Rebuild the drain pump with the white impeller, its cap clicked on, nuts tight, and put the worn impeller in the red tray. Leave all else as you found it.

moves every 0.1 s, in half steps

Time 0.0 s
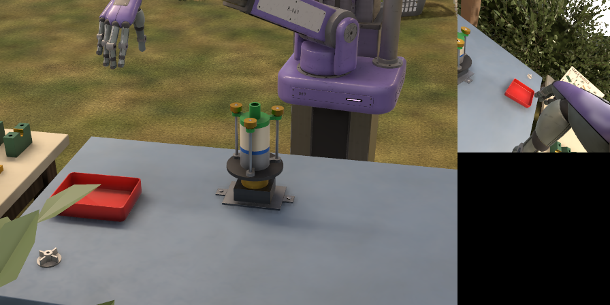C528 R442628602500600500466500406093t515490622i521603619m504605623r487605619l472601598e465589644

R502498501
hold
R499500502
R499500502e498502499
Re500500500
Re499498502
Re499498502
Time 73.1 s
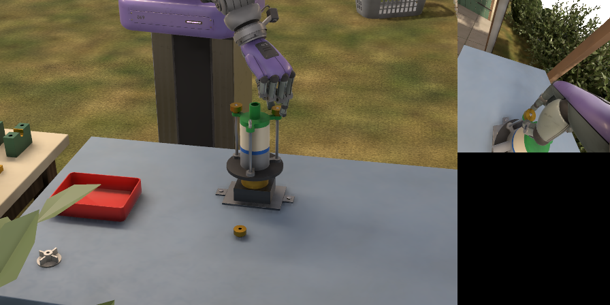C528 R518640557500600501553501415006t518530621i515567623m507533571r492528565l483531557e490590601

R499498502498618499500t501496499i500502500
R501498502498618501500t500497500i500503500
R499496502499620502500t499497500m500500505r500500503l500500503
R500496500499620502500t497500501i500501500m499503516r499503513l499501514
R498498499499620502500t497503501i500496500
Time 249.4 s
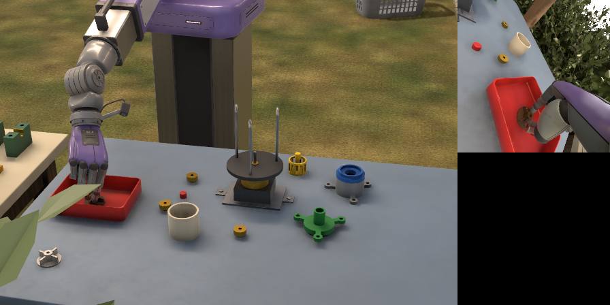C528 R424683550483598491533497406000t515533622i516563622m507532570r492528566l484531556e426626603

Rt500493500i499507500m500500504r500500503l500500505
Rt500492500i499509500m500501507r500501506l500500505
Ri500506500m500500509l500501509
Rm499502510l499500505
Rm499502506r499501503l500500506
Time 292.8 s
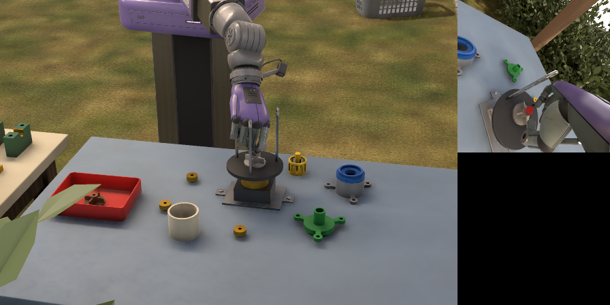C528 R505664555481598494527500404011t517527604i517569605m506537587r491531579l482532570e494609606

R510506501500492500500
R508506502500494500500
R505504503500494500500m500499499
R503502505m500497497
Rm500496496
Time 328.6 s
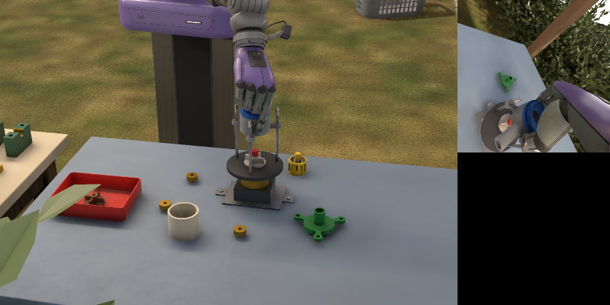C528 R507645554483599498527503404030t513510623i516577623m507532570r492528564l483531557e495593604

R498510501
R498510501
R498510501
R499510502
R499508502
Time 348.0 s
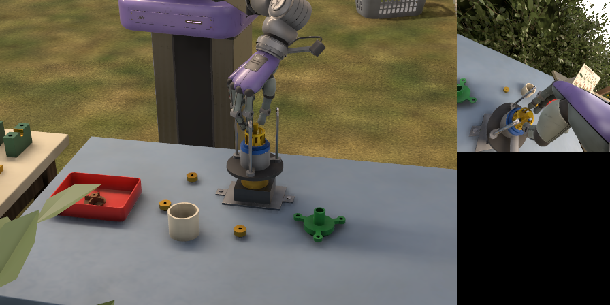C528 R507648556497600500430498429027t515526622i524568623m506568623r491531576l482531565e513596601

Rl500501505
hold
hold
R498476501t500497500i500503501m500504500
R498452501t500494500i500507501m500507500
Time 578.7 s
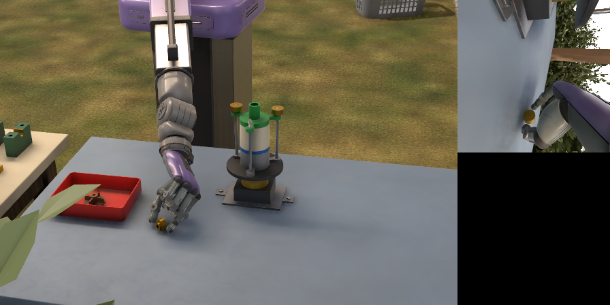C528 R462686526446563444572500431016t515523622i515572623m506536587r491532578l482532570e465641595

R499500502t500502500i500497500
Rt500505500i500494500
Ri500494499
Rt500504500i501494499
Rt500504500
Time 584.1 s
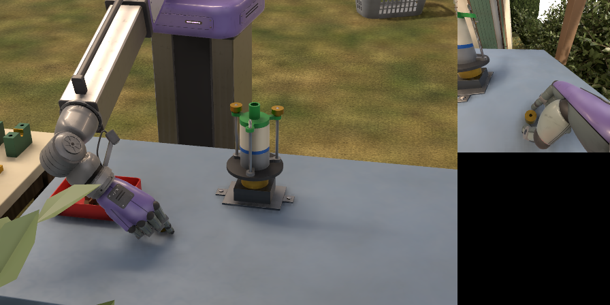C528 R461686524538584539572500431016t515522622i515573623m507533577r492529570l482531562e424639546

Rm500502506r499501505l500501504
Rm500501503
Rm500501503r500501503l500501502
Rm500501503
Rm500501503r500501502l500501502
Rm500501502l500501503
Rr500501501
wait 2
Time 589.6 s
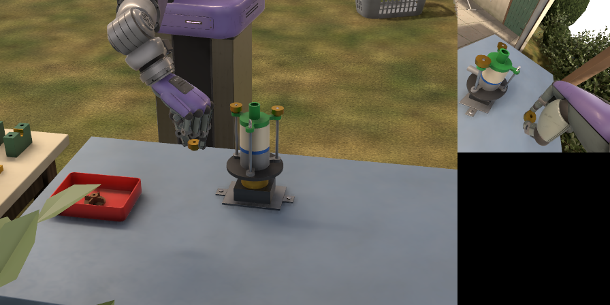C528 R481644533500600500590500457002t515530622i516562622m507532570r492528565l483531556e454593567

R581438538501478498500
R583446539500478500500
R577460537500480500500
R568476533501484498500
R548494523501488498500
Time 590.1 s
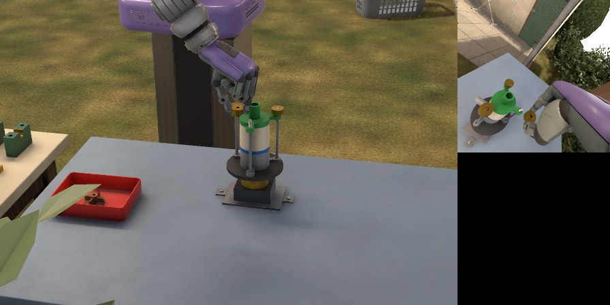C528 R501632542500600500597500474002t515530622i516562622m507532570r492528565l483531556e470583571

R525510513501492498500
R509514506
R501508502
hold
hold
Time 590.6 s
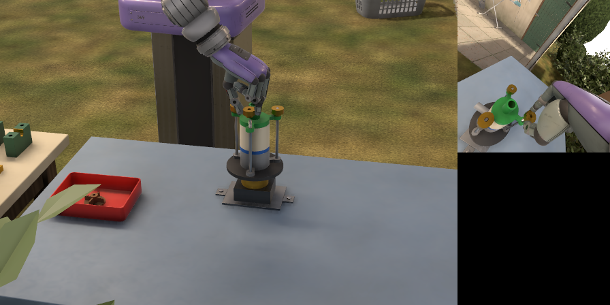C528 R505635544501600500597499477002t515530622i516562622m507533570r492528565l483531556e473585571

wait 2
R499500502
R500502500
R500502500
R499502502
hold
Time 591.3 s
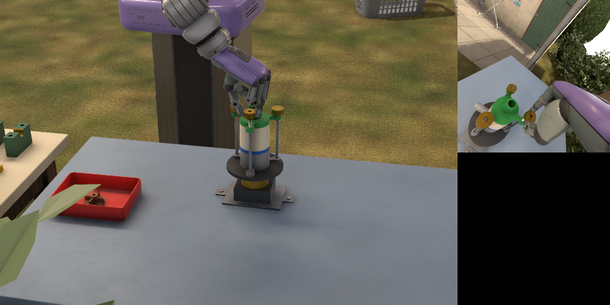C528 R505636543501600500597499477002t515530622i516562622m507533570r492528565l483531556e473586571

R497500503
R498502501
hold
R499502502
hold
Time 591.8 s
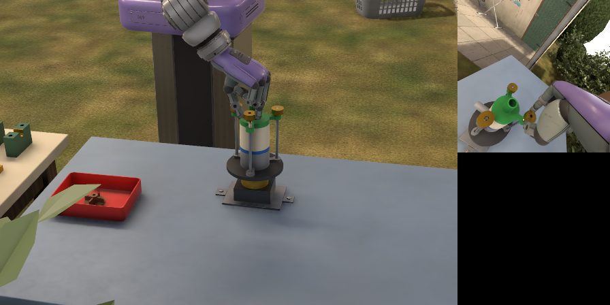C528 R505637543501600500597499477002t515530622i516562622m507533570r492528565l483531556e473587571

hold
hold
hold
R499498504
hold
hold
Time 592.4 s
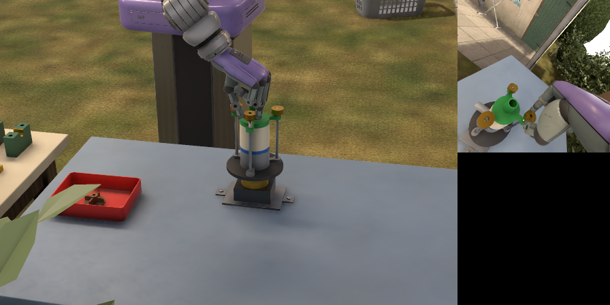C528 R505637544501600500597499477002t515530622i516562622m507533570r492528565l483531556e473587571

hold
R499498502
R499500502
hold
R498500501
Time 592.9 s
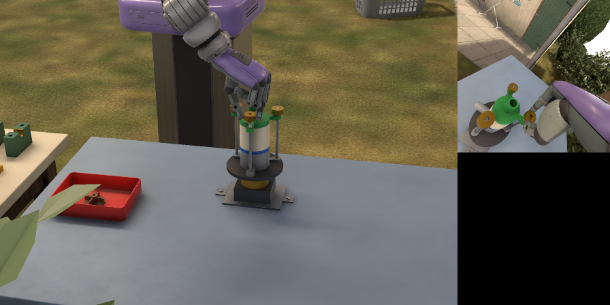C528 R505637544501600500597499477002t515530622i516562622m507533570r492528565l483531556e473587571

hold
hold
hold
hold
R499500504
R499502504
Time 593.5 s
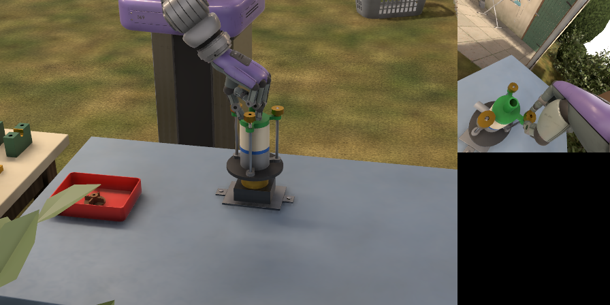C528 R505637544501600500597499477002t515530622i516562622m507533570r492528565l483531556e473588571

R499502502
R498502501
R498504501
hold
R499502502
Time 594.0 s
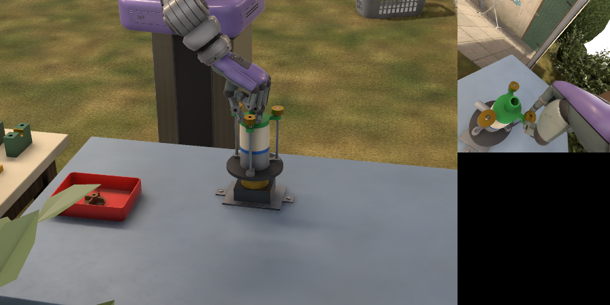C528 R505639543501600500597499477002t515530622i516562622m507533570r492528565l483531556e473589571

R499502504
hold
hold
hold
R497496503500508500500
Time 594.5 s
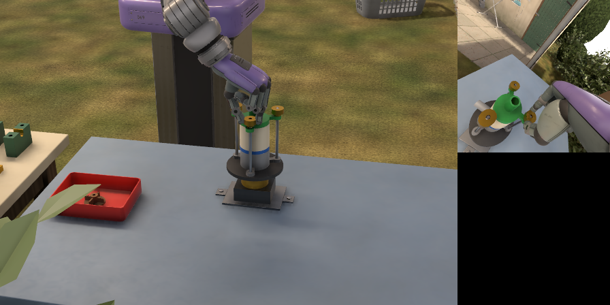C528 R505639543501600500597499477002t515530622i516562622m507533570r492528565l483531556e473589571

R497496503500518500500t504523491i504477492
R497496503500534500500t504522491
R497498503500554500500t504521492i504478493
R497498503499580502500t504520492
R499498504499602502500i503479493
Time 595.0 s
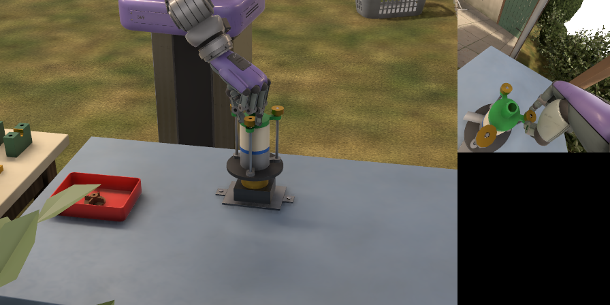C528 R505639543500600501582500443002t514530621i519562623m507533570r492528565l483531556e475589581

R499498504499614502500
R499496504498606499500t504514495i500483495
R499496504496566499500t502505499i500494499r500500499
R497496503498512501500t501500500i500501500r500500501
R497496503499452502500t501499500r499500500
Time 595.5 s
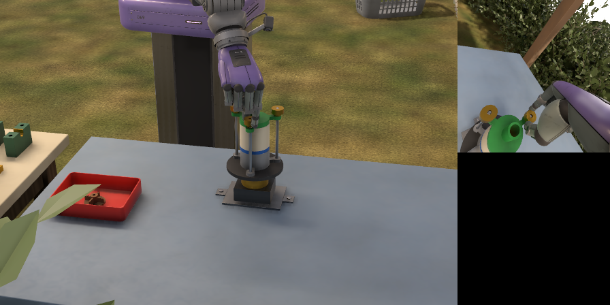C528 R505639543500600500530500405004t513530622i519564623m507533570r492528565l483531556e485589593

R497498503501408502500r500500499
R497498503500386500500t500499500i501500500r500500499
R499498502501382498500t500497500i501501500
R499496502501380498500t500494500i499505500m500500505r500500503l500500503
R498496501501380498500t501495500i499506500m500501511r499501506l499500508
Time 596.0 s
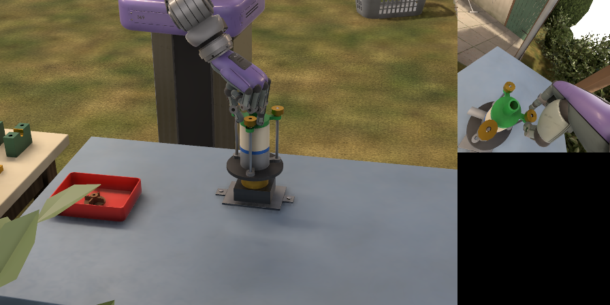C528 R505639544499600500594501466009t514527621i519568623m507532570r492528566l483531557e474589575

R498496501501380498500t501498501i497504500m500502511l499500506
R498498499502382499500t501502500i497495499m500504512r499503510l499502511
R500498500502380499500t501505500i498491499
R498498501502388501500t500506500i499493499l500502507
R498496501502424501500
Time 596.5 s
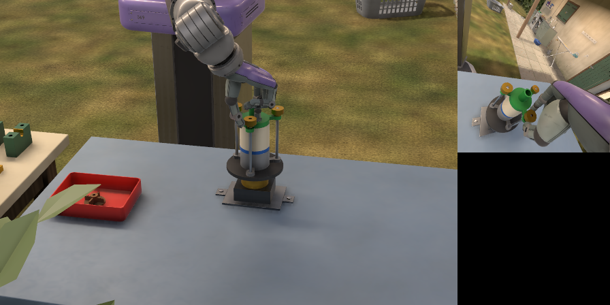C528 R504639544500600499577500563008t515528622i515566623m507536586r491531578l482532570e481589549

R499496502504464501500t500504500i500502500
Rt500503499i500495499
R498498501500502500500t501510496i502486497m500499497r500499496l501499498
R498498501500510500500t502516494i503479495m500498496l501499496
R498498501500522500500m500498496r500499496l502499496
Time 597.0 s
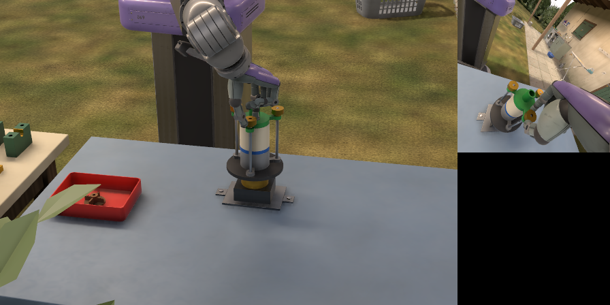C528 R505639544500600500568500573004t515531621i515565623m507536584r491531576l482532568e483589546

R497498503499558502500t502517494i504479494m500498496r500499496l502500496
R497498503499594502500t502518493i504479494m500498496r500499496l502500496
R497498503500614500500i503479494m500499496r500499496l501499496
R498498501498618499500t505518493m500499496r500499496l501499496
R498498501498620499500t506518493m500499496r500499496l500499496
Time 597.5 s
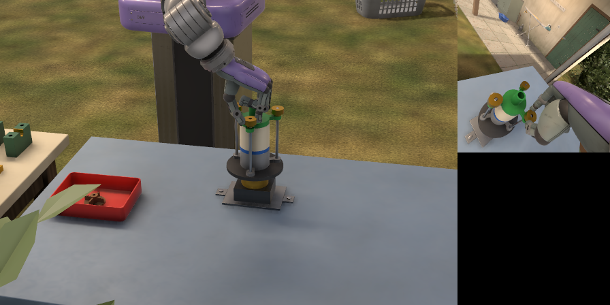C528 R505639544499600501599500515002t513532621i517564623m507533579r492530572l484531562e474589563

R498498501498620499500m500499496r500499496
R498498501498620499500m500499496r500499496l500500498
R497498503498618501500m500499496r500500496l500501498
R497498503498620501500m500500496r500500496
R497498503496612501500
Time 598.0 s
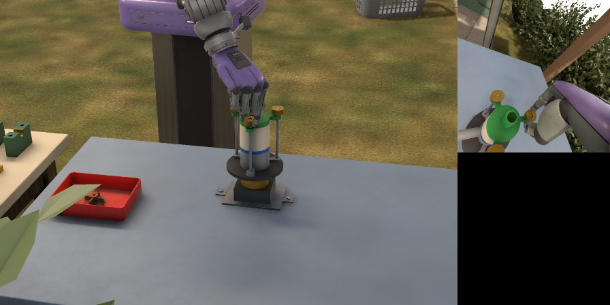C528 R505639544500600502555502416002t515532621i515564622m507532572r492529566l483531557e480589589

R498496501496574501500m500501498r500500497
hold
hold
Rt502512496i502486497m500500499r500500498
Rt501514495i502484496
R498498501500498500500t501507498i501492499r500500499
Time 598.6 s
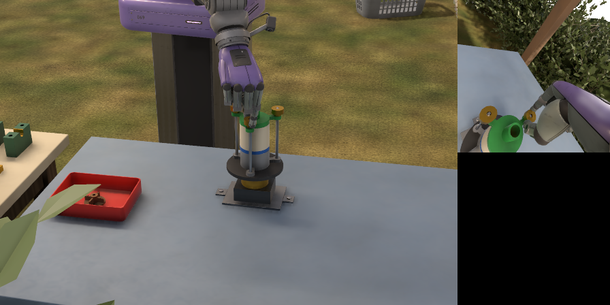C528 R505639544500600500525500403003t516531621i516563622m507533570r492529565l483531556e487589594

R497498503500492500500t500501500i500501500m500500501r500500501
R497498503500466500500t501500500r500500501
R499498504500424500500t500500499i500501500r499500500
R498498501501394498500t500499500r500500499
R498498501501384498500i500499500m500500499
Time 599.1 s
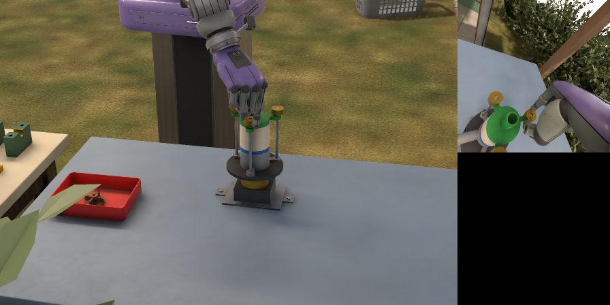C528 R504639544499600500565501424006t516529621i515567623m507533571r492529566l483531557e479589587

R499496502501382498500t499495500i500503500m500500501r500501500
R499496502501380498500i500504500m500500506r500501505l500500502
R500496500501380498500i500505500m500501505r500501506l500500509
R498498499501378498500t499499501i500502500m500502510r500501504l499500506
R499498502502380499500t499504500i500493499m499503512r499502508l499502511
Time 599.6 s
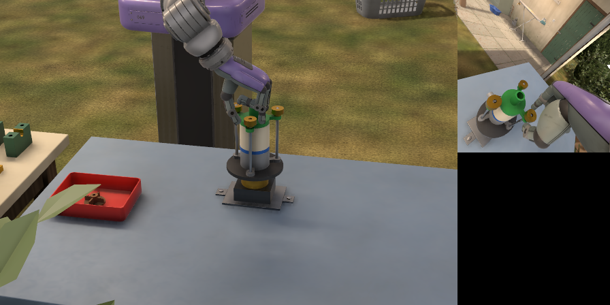C528 R504639544499600499600501507013t516525621i515571623m507533576r492530571l483531562e474589561

R499498502502380499500m499503510
R500496500502404499500t500505500i500495500
R500496500502444501500t500504500i500502500
R499496502502478501500i500502500
R497496503502496501500i500496499
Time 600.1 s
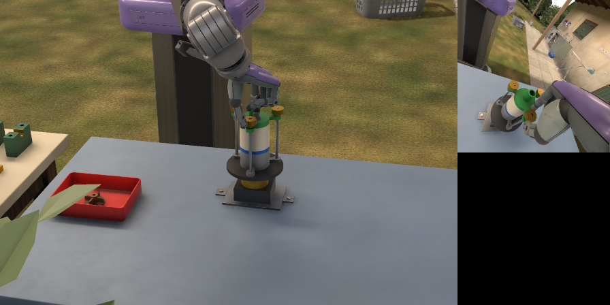C528 R504639544500600500566500575008t515530622i515568623m506536587r491532578l482533570e484589545

R499498504500506500500t501510497i502487498m500499497r500499497l501499498
R499498502500514500500t502517493i503480495m500498496r500499496l501499496
R499498502500540500500t502519492i503479495m500498496l502499496
R498498501500576500500t503520492i503479494m501498496r500499496l502500496
R497496503500604500500m501498496r500499496l502500496
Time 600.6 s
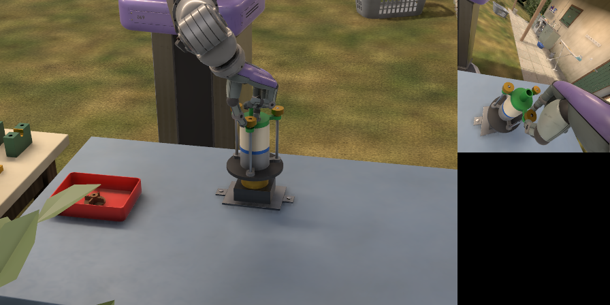C528 R504639544500600500585500553003t515532621i515565623m506534582r491531574l483531565e479589551

R499496502500618500500m501499496r500499496l501499496
R499498502498620499500m500499496r500499496l501499496
R497498503498618499500m500499496r500499496l500499496
R497498503498618499500m500499496r500499496
R498498501498618501500m500499496r500499496l500500498
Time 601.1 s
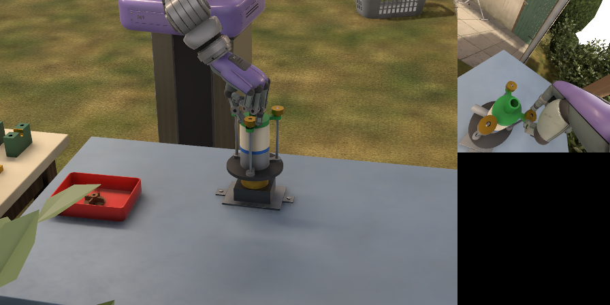C528 R505640544500600502589501454002t516532621i515565623m507533576r491529569l483530559e474589577

R498498501498620501500t501519493m500499496r500500496l500501498
R499498502498620501500
R499496502496590501500t500510497i501490498m500500499r500500499l501500500
R499496502496540501500t500500499i500501500m500501502r500500502l500499501
R498498501498480501500t501500500
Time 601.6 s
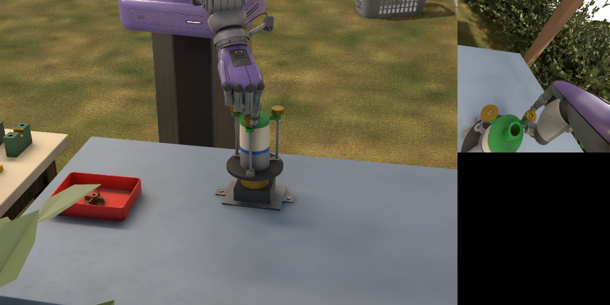C528 R505639544501600500528500404003t515530622i515565623m507532573r492529567l483531557e486589594

R498498501499426502500t501500500i500501500m500500502l500500501
R498498501500394500500t500499500
R498498499500382500500i500501500
R498498499501378498500t500497500i500503500
R499496502501380498500
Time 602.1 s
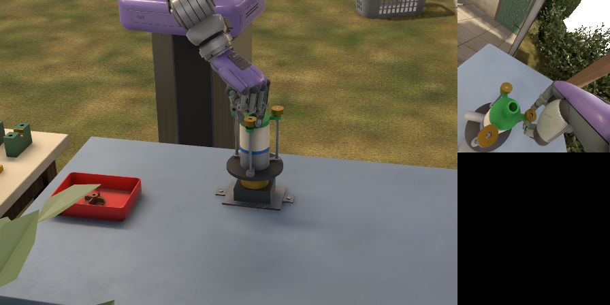C528 R504640544499600500590501457007t516529621i515568623m507532575r492529568l483531558e474589577

R499496502501380498500l500500501
R499496502501378498500t500497500m500501503r500501503l500500502
R500498500502378499500t499503500i500499500m499504512r500503510l499502513
R499498502502380499500i500495500m499504511
R498496501502404499500i500493500
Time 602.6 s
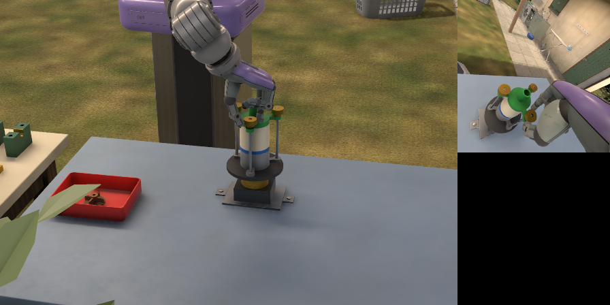C528 R504640544500600499583501556008t515529622i515569623m506535584r492531577l483532568e479589551

R499496502502442501500t500503501i500497500
R499496502502478501500t500502500i500498500
Rt501510497i502490498m500499497r500499496l500500498
R498498501500506500500t502518493i503482496m500498496l501499496
R499498502500514500500t502516494m500498496r500499496
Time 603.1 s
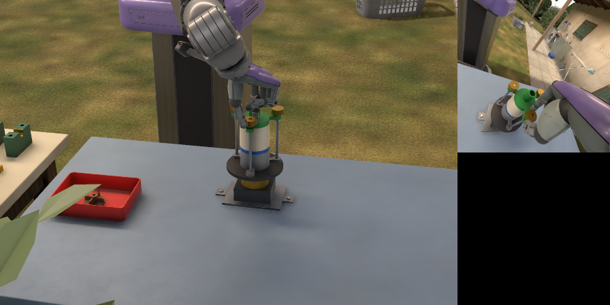C528 R504640544500600500567500574004t516531622i516566623m506535584r492531576l482532568e484589546

R499496502500538500500t500508497i501490498m500498496r500499496l502499496
R499496504500576500500t500506498i501492499m500498496r500499496l502500496
R497496503500606500500t501507497i501491498m501499496r500499496l501500496
R497496503498616499500t502510497i501489498m501499496r500499496l501499496
R498498501498620499500t503512496i501487497m500499496r500499496l500499496
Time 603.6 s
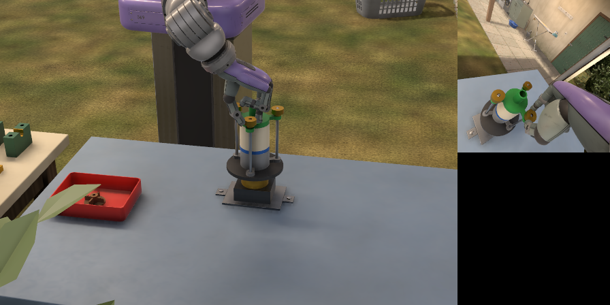C528 R504640544499600501599501515003t514532621i516565623m507533578r492530571l484531562e474589560

R499498502498620499500t503514495i502485496m500499496r500499496l500500496
R499498502498620499500t503515494i503483495m500499496r500499496
R499498504498620501500t503518493i503482495m500499496r500499496
R497496503498618501500m500500496r500500496l500500499
R499496504498618501500
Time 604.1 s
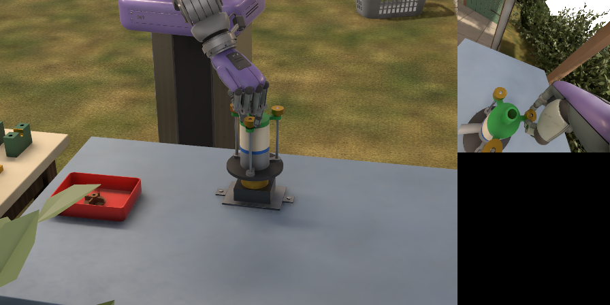C528 R504640544500600502562502422001t515532621i517565623m507532572r492528566l483531557e479589587

R499496502496592501500i502481495m500501498r500500497
R500496500496550501500
hold
R498496501
hold
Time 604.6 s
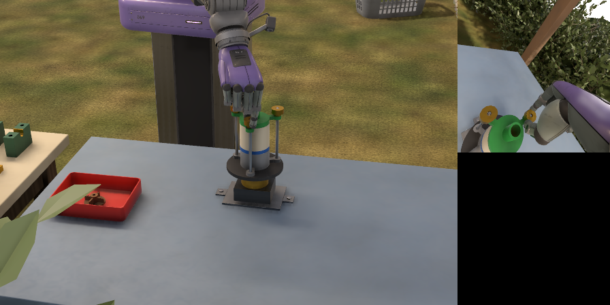C528 R504639544500600500525500403002t515532621i517564623m507533570r492528564l483531557e487589594

Rt503514495i501487497
R498496501500494500500t501505499i500495499r500500499
R498498501500482500500t500499500i501500500r500500501
R498498501500446500500i501500500r499500500
R499498502500408500500t499499500i500501500r500500499
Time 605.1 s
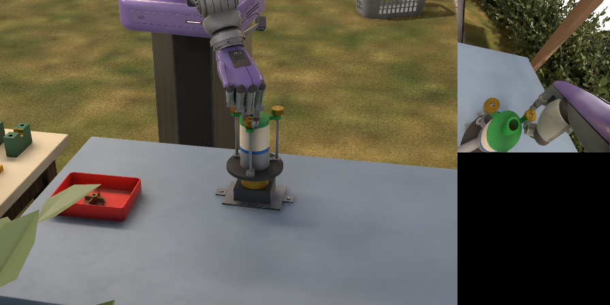C528 R504640544499600500549501413005t515530621i517567623m507533570r492528565l483531557e483589592

R499498502500386500500r500500499
R499498502501382498500t500497500i500501500
R498496501501380498500
R498496499501380498500
R500498500502380499500
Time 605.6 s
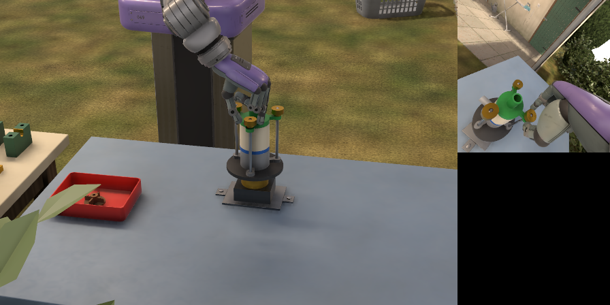C528 R504639544499600499600501497009t515527622i517569623m507533570r492528565l483531557e473589569

R499498502502380499500t500501500i499500500m499504516r499503513l499502514
R499498502502382499500t500504501i499497500
R498496501502388499500
R499496502502422501500t500504500i500496499l500501504
R499498502502462501500t500504498i500495499m500500501
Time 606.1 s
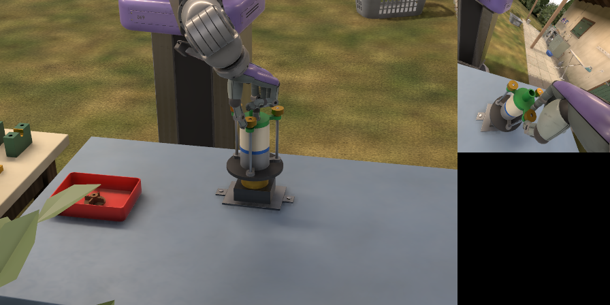C528 R505639543501600499567500574007t515530622i516567623m506537586r491531578l482532570e483589546

Rt501511496i501488498m500499497r500499496l501499498
R497498503502502501500t502519493i503481496m501498496l502499496
R499496502502512501500t502519493i503479495m501498496r500499496
R499496502500524500500t502521492i503478494m500498496r500499496l502500496
R498498501499558502500t503522492m500498496r500499496l501499496
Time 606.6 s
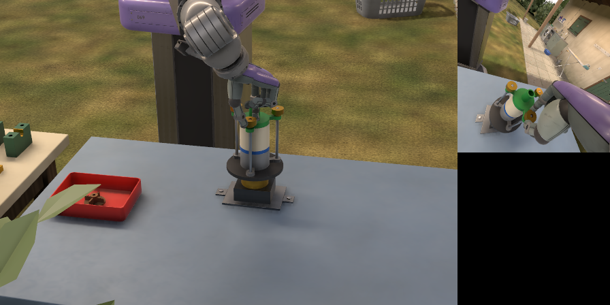C528 R505640544500600500575500566003t515531622i515564622m507534581r492530574l483531565e482589546

R498498501499594502500i503480494m500499496r500499496l501499496
R498498501500614500500m500499496r500499496l501499496
R498498501498620499500m500499496r500499496l501500496
R498498501498620499500m500499496r500499496
R499498502498620499500t502520492i503478494m500499496r500499496l500500498
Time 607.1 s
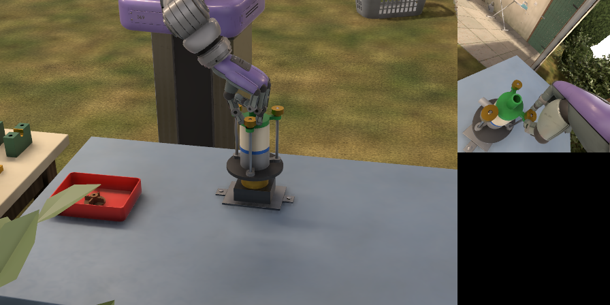C528 R504640544499600501596501473002t516532622i515565623m507532575r492528568l484530559e473589569

R499498502498618499500m500499496r500500496l500500498
R498498501498618501500
R497498503498618501500i503479494m500500497r500500497l500501499
R498498501496608501500t501515494i502485496
R498496501496568501500t500505498i501495499m500500501r500500499l500500501
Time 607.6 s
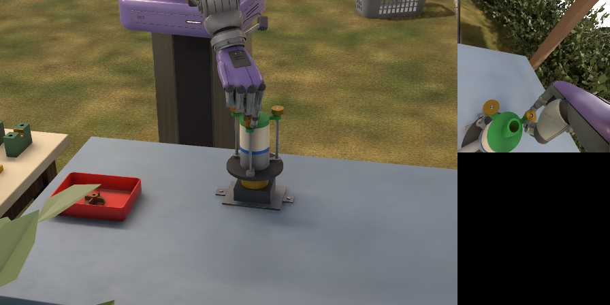C528 R505640544500600501531501405002t516531622i515564622m507532571r492528565l483531556e484589592

R498496501498514501500t500499500i499500500r500500501
R498498501500450500500i500501500
R498498501500406500500
R498498501500386500500t500499500i500501500
R499498502501380498500t500497500i500502500
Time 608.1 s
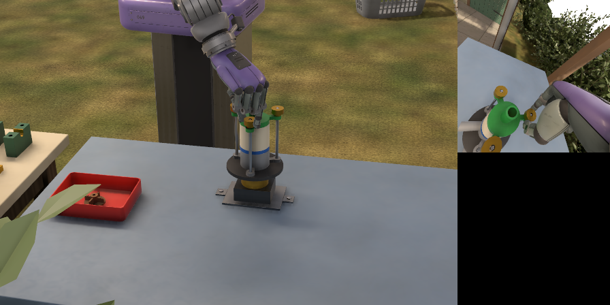C528 R504640544499600500579501438006t516530622i515568623m507532573r492528566l483530557e477589585

R499498502501378498500t500493500i500504500m500501503r500500503l500500504
R500496500501380496500t499495500i500504500r500501505l500499505
R500496500501380496500i500502500m500503509r500501505l500501508
R499496502501378498500t499503500i500499500m499504512r499503509l499502511
R499496502501380498500t500506500i500495500
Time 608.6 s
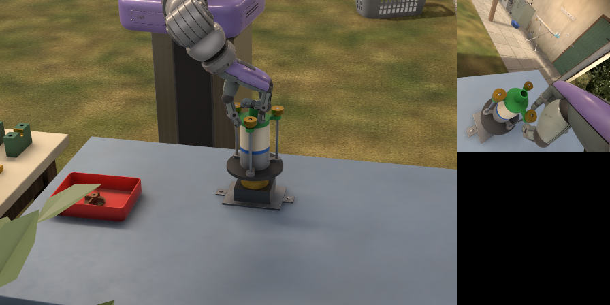C528 R504640544499600499593501538012t515526622i515570623m506535584r492530576l482531567e475589558

R499496502502388499500i501492500
R500496500502422499500t500505500i500496500l500501502
R499496502502462501500t499500500i500499500
Rt500508498i501492499m500499499r500499498l501500499
R499498502500500500500t501515494i502483496m501498496r500499496l501499496
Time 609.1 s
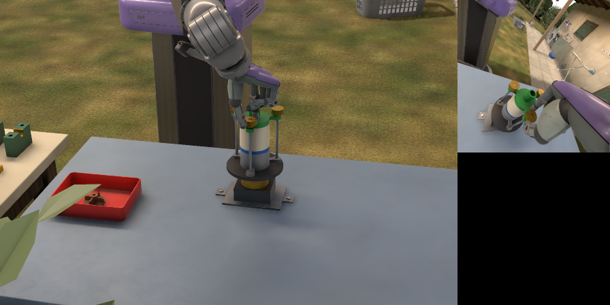C528 R504639544500600500566500575006t515530622i516566623m506536586r491531578l482532570e484589545

R499498502500510500500t502517494i502482496l502499496
R499498502500524500500t501510497i501489498m500498496r500499496l502499496
R499498502500558500500t501512496i502488497m500498496r500499496l502500496
R499498502500594500500t501508498i501492499m500498496r500499496l501499496
R498498501500612500500m500499496r500499496l501499496
